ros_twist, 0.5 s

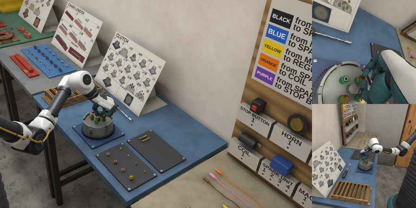R 548 -348 951, -3 7 -100, 48 -87 -7, 0, tips 16 35 106, 19 56 108, 6 44 66, -10 41 59, -22 41 54. Base. Camera -544 -845 1852, 80 20 -57, 28 -96 7

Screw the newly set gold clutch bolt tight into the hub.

twist: {linear: {x: -0.001, y: 0.000, z: 0.001}, angular: {x: 0.00, y: 0.00, z: -0.73}}
gripper: {position: 0.000}
thumb: {thumb_x: -0.005, thumb_y: -0.020, thumb_z: 0.011}
index: {index_x: -0.003, index_y: 0.020, index_z: 0.010}
middle: {middle_x: 0.000, middle_y: 0.001, middle_z: 0.002}
ring: {ring_x: 0.000, ring_y: 0.001, ring_z: 0.001}
little: {little_x: -0.001, little_y: 0.001, little_z: 0.001}
cmd_vel: {linear: {x: 0.000, y: 0.000}, angular: {z: 0.000}}
